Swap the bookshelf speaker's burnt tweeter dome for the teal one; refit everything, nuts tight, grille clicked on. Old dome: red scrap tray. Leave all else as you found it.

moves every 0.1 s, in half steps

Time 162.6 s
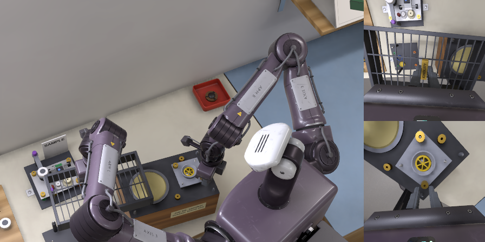C555 R541914477500600501542500591021e589816524 L459898459500600500594500534014e470807387

R492498524e510500502
R464498529499500499500e492498497
R458498522
R476498500
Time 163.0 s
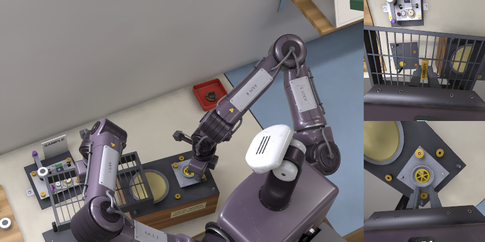C555 R534914481501600500542500591021e588816524 L459898459500600500594500534014e470807387

R510500478
R549500465
R554498476
R524498503
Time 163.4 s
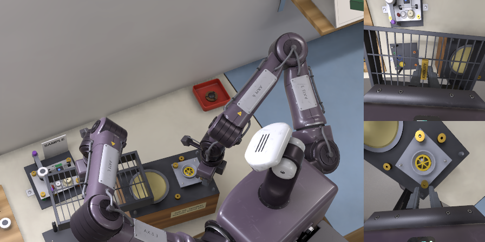C555 R541914477500600500542500591021e589816524 L460897459500600500594500534014e470807386

R489498523
R460500530
R459500520
R477500499
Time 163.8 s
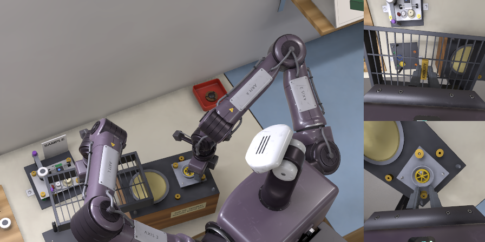C555 R534914481501600500542500591021e588816524 L459898459500600500594500534014e470807387

R511500477e491494492
R549498465e513492499
R552498478
R524498503
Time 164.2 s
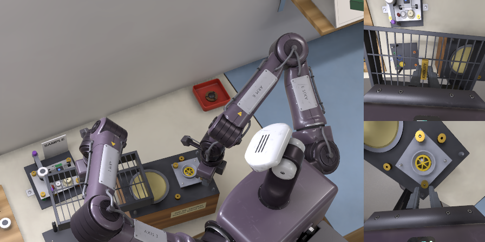C555 R541914477500600500542500591021e590815524 L460897459500600500594500534014e470807386

R489498523
R460500530
R459500520
R483500499
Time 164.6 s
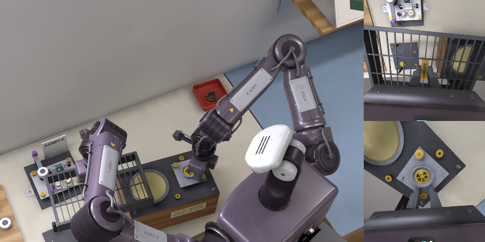C555 R534914481501600500542500591021e588816524 L459898459500600500594500534014e470807387

R510500481
R534498475
R538498485
R527498500
